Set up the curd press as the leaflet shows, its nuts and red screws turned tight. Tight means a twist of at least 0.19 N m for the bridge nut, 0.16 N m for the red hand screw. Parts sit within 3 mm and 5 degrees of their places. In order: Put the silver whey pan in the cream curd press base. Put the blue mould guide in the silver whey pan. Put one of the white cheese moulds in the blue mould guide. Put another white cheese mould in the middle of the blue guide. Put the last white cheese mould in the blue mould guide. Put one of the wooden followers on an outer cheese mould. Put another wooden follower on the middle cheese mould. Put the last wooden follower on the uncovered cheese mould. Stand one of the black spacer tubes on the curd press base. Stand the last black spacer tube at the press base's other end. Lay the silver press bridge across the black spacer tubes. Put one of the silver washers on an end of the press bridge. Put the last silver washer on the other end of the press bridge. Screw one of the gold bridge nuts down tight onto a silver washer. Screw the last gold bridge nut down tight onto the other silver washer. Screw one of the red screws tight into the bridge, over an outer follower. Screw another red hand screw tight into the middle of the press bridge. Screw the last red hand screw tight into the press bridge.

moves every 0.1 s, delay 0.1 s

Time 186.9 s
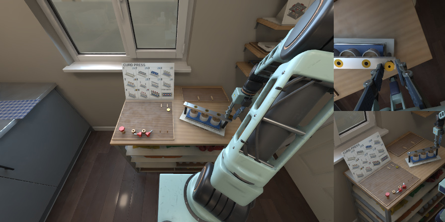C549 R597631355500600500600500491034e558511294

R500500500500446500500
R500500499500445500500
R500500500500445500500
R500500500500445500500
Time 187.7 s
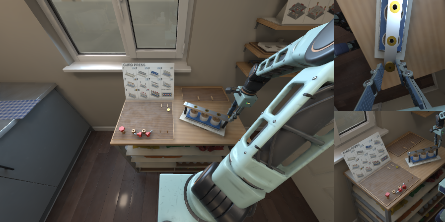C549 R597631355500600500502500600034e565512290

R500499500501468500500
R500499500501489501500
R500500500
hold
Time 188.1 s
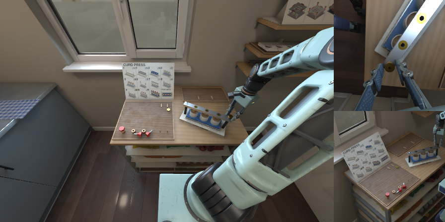C549 R597631355500600501464499593034e569512287

R500500500500501500481
R499500500
hold
hold
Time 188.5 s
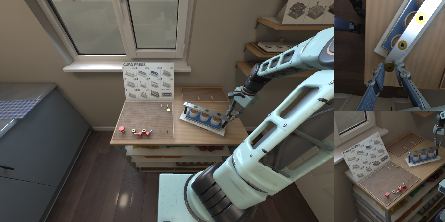C549 R597631355500600501464499593026e569512287

hold
hold
R500500500499523500500
R500500500499545500500
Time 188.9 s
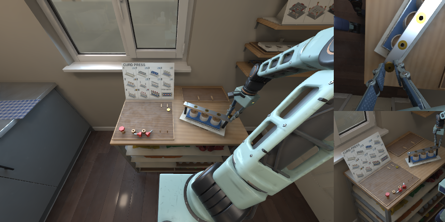C549 R597631355500600501468499595025e569512287

R500500499499554500500
R500500499499555500500
R500500499499555500500
R500500499499555500500
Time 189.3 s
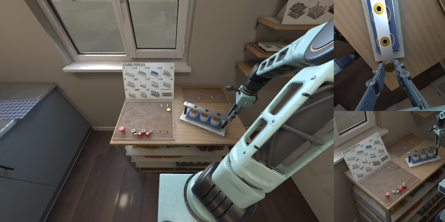C549 R597631356500600501546499589025e565511290

R500500499499555500500
R500500498499554501500
R500500498500554501500
R500500498499554501500
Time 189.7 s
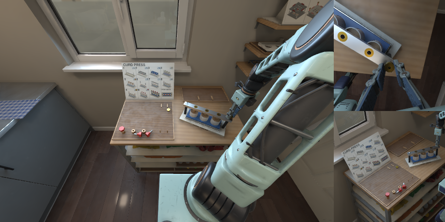C549 R597631356500600501596500527025e561511292

R500500498499555501500
R499500498499555501500
R499500498499555500500
R499500498499554501500
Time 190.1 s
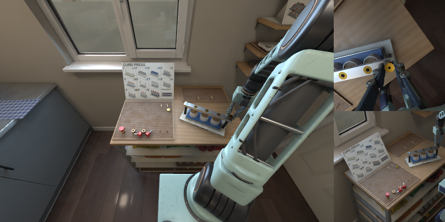C549 R597631356500600501585500447025e557511295

R499500498500555501500
R499500498500556501500
R499500498499555500500
R499500499499553500500
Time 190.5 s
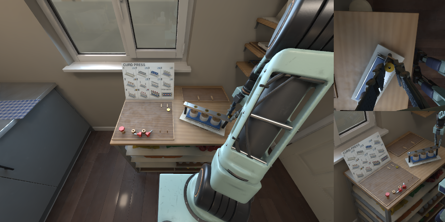C549 R597631356500600501519501402025e553511298

R499500499500554501500
R499500499500554501500
R499500499499554500500
R499500499499555500500
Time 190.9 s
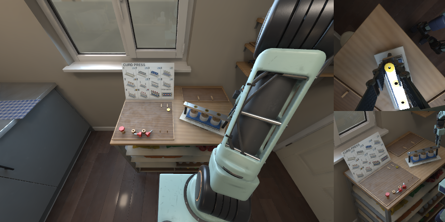C549 R597631356500600501442501419025e549512301

R499500499499555500500
R499500500500555501500e492502507
R499500500500555501500
R499500500500551500510
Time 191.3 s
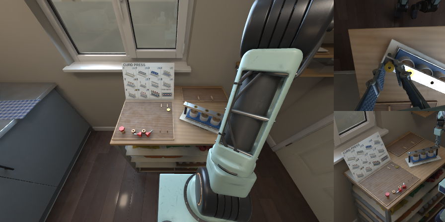C549 R597631355500600501401500488025e544513304

R500500500499531500509
hold
R501500500500502500500
R500500500500497500500
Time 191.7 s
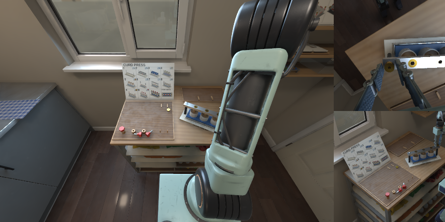C549 R597631355500600501403500526034e541514306

R500500500500477500500
R500500500500456500500
R500500499500447500500
R500500500500446500500
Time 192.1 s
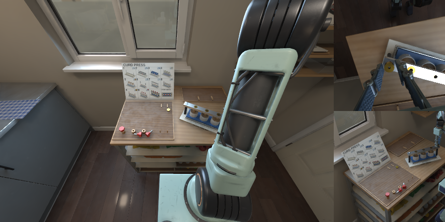C549 R597631355500600501401500483034e543513305

R500500501500445500500
R500500500500445500500
R500500500500445500500
R500500500500446500500
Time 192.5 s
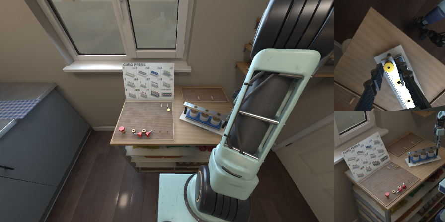C549 R597631355500600500446500416034e548512301

R500500500500446500500
R500500500500445500500
R500500500500445501500
R500500500500445501500
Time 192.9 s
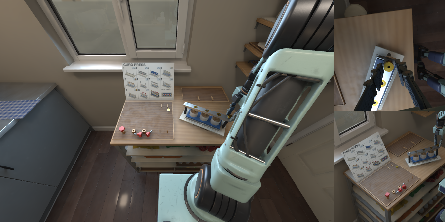C549 R597631355500600500524500403034e552511299

R500500500501445500500
R500500500501446500500
R500500500500446500500
R500500500500445500500
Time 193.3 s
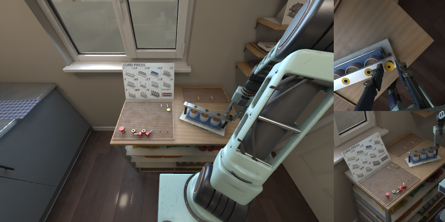C549 R597631355500600501588501452034e556511296

R500500500500446500500
R500499500500445500500
R500500501500445500500
R500500500501446500500
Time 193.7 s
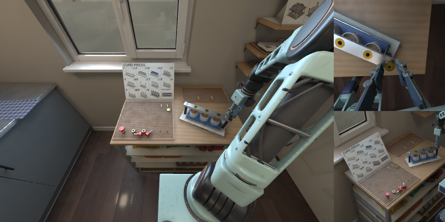C549 R597631355500600501595500532034e560511293

R500500500501446500500
R500500500500446499500
R500500500500445499500e512502493
R500500500500446500500
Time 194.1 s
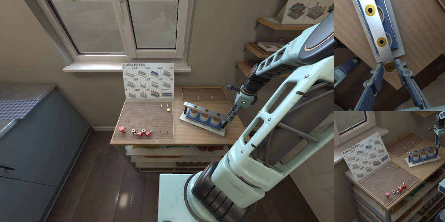C549 R597631356500600501542499591034e564511291

R500500499500445500500
R500500500500448500500
R500500500500468500500
R500500500500490500500
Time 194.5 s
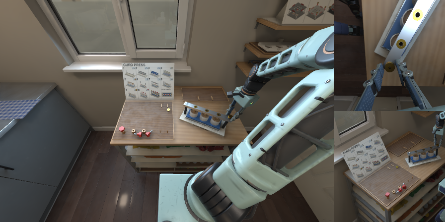C549 R597631355500600501467500594034e569512288

hold
hold
R500500500500500500481
hold
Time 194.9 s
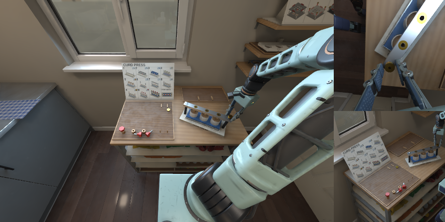C549 R597631355500600501464500593034e569512288

hold
hold
hold
hold
R500500500500523500500
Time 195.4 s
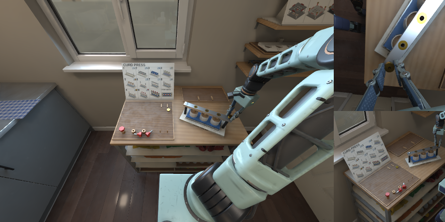C549 R597631355500600501464500593025e569512287

R500500500500546500500
R500500500500554500500
R501500499500555500500
R501500499500555500500
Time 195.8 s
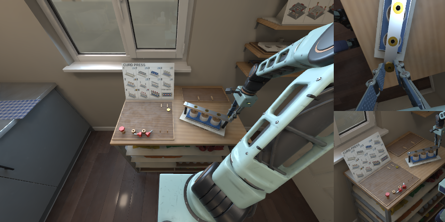C549 R597631356500600501527499596025e565512290

R500500499500554500500
R500500498500555500500
R500500498500555500500
R500500498499554500500
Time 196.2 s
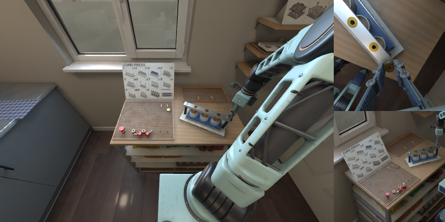C549 R597631356500600501584499555025e561511292

R500500498499555501500
R500500498500555501500
R499500498500554501500
R499500498499554501500
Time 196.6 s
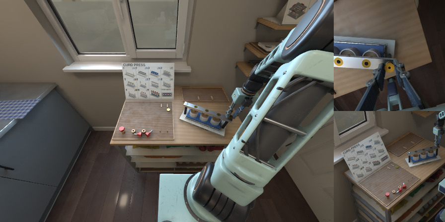C549 R597631356500600501597500476025e558511294

R499500498499555501500
R499500498499555501500
R499500498499555500500
R498500498500555500500
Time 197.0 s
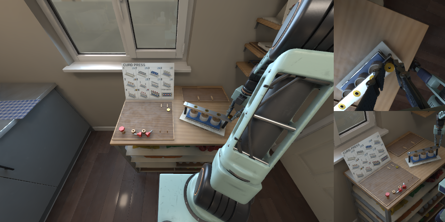C549 R597631356500600501549501413025e554511297

R498500498500555500500
R498500499500554501500
R498500499500554501500e494502505
R498500499499554501500
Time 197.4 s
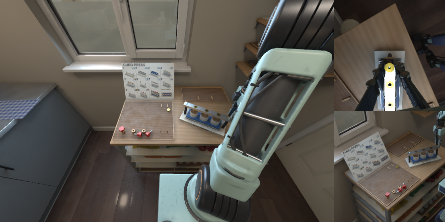C549 R597631355500600501469501405025e549512300

R499500499499555501500
R499500500500555501500
R499500500500554500500
R499500500499554500500
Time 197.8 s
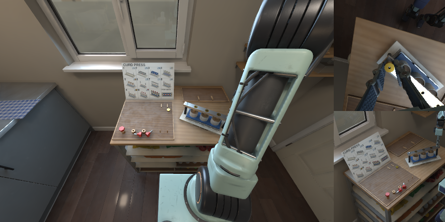C549 R597631355500600501409500458025e546512303

R499500500499550500510
R500500500500532500509
R500500500500512500500
hold
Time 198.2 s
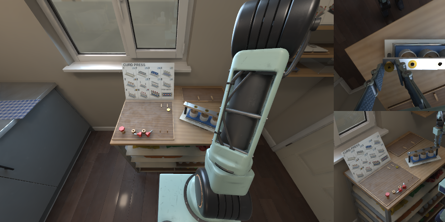C549 R597631355500600501403500524034e542514306

R500500500500496500500
R500500500500477500500
R500500500500457500500
R501500500500447500500
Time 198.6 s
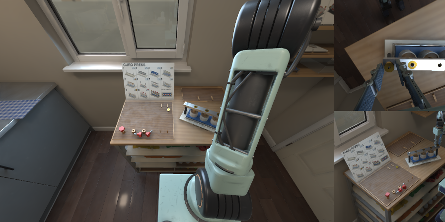C549 R597631355500600501401500512034e542514305

R500500500500446500500
R500500500500445500500
R500500500500445500500
R500500500500445500500
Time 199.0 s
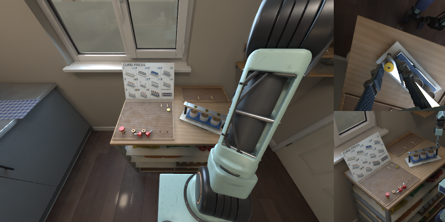C549 R597631355500600500423500436034e547512302

R500500500501446500500
R500500500500446500500
R500500500500446500500
R500500500500445500500
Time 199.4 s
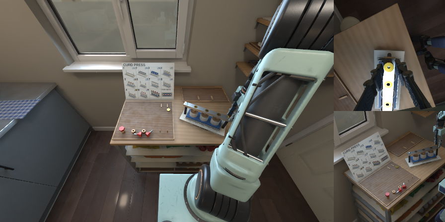C549 R597631355500600501494501400034e551511299

R500500500500445500500
R500500500500445500500
R500500500500446500500
R500500500500446500500
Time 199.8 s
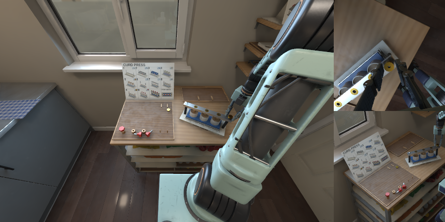C549 R597631355500600501570500428034e555511296

R500500500500446500500
R500500500500446500500
R500500500500446500500
R500500500500446500500
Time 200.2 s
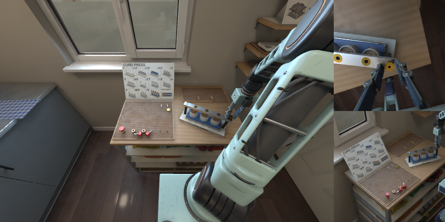C549 R597631355500600501600500502034e559511294

R500500500500445500500
R500500500500445500500e513501492
R500500500500445500500
R500500500500446500500
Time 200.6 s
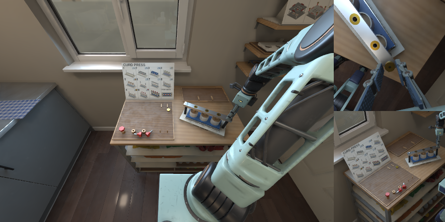C549 R597631355500600501566500575034e563511291

R499500501500446500500
R500500500500445500500
R501500500501449500500
R500500500501468500500
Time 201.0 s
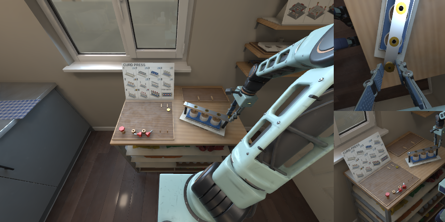C549 R597631355500600500491500600034e568512289

R499500500500489500500
hold
R500500500500500500500
hold
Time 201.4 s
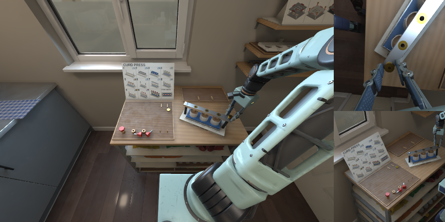C549 R597631356500600501463499593034e569512287

hold
R500500500500500500481
hold
hold
hold
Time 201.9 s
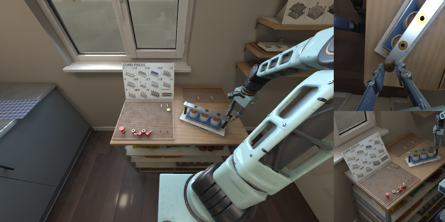C549 R597631355500600501463499593026e569512287

hold
hold
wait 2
R500500500500523500500
R500500500500546500500
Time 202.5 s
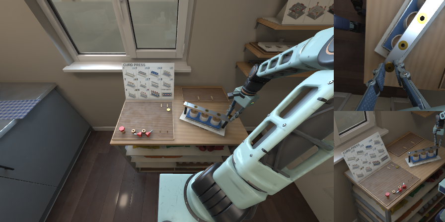C549 R597631356500600501467499594025e569512287

R500500500500554500500
R501500499500554501500
R501500499500555501500
R500500499499555500500
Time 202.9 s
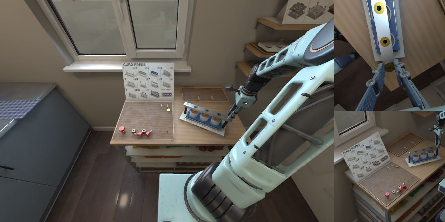C549 R597631356499600501545499589025e565512290

R500500499499556500500
R500500498499554500500
R500500498499555501500
R500500498499555501500
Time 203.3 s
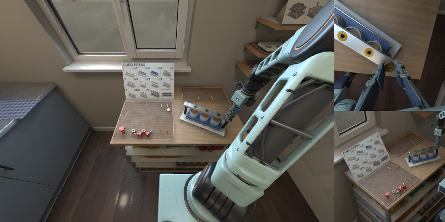C549 R597631356500600501596499527025e561511292

R500500498499554501500
R499500498499554500500
R499500498499555501500
R499500498499555501500
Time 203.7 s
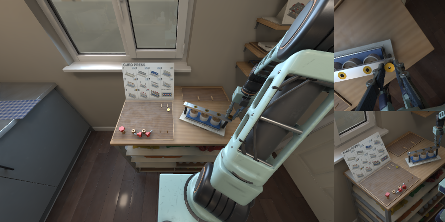C549 R597631356500600501585500448025e557511295

R499500498500554501500
R499500498500555500500
R498500498499555500500
R498500499499555501500
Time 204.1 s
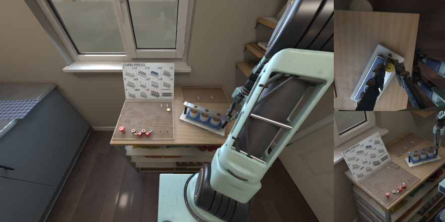C549 R597631356500600501510501401025e552511299

R498500499500555501500
R498500499500554500500e493501505
R498500499499555500500
R499500499500554501500
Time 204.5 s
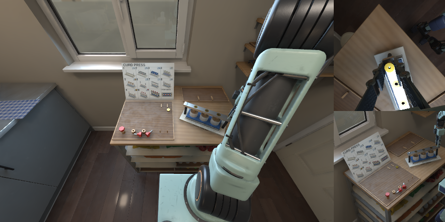C549 R597632356500600501442501419025e549512301

R499500500500555501500
R499500500499555501500
R499500500499555500500
R499500500500551500510
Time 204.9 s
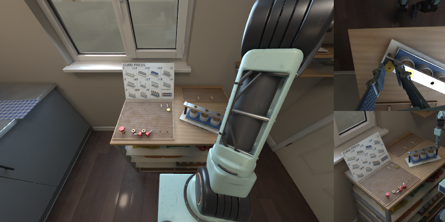C549 R597632355500600501401500488025e545513304

R500500500500531500509
R500500500500512500500
hold
R500500500500496500500
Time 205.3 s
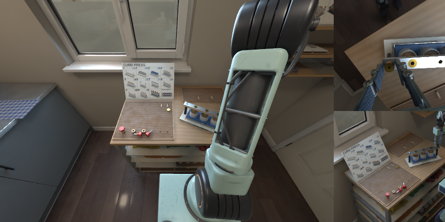C549 R597632355500600501404499526034e542514306

R500500500500477500500
R500500500500456500500
R501500500500446500500
R500500500500446500500
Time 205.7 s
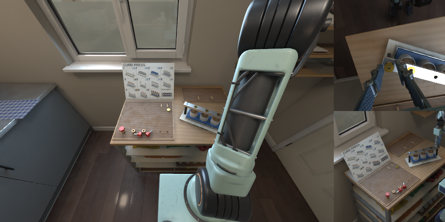C549 R597632355500600501402500482034e544513305

R500500500500446500500
R500500500500445500500
R500499500501445500500
R500499500501446500500
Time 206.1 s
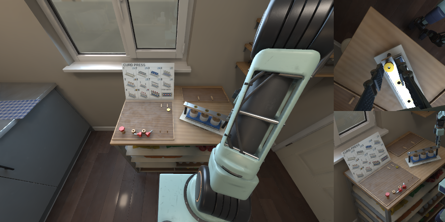C549 R597632356500600500445500416034e548512302

R500500500500445500500
R500501500500445500500
R500500500500445500500
R500500500500446500500
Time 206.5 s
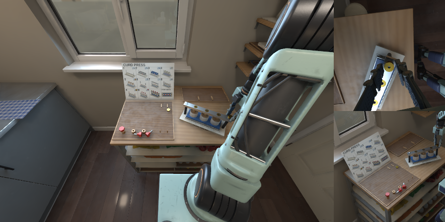C549 R597632355500600501534501406034e553511298

R500500500500445500500
R500500500500445500500
R500500500501445500500
R500500500501445500500
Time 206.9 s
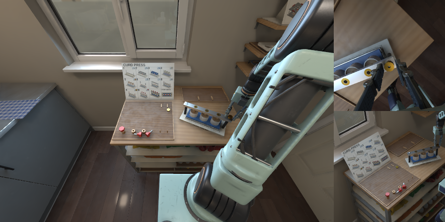C549 R597632355500600500587500451034e556511296

R500500500500445500500
R500500500500446500500
R500500500500444500500
R500500500500445500500
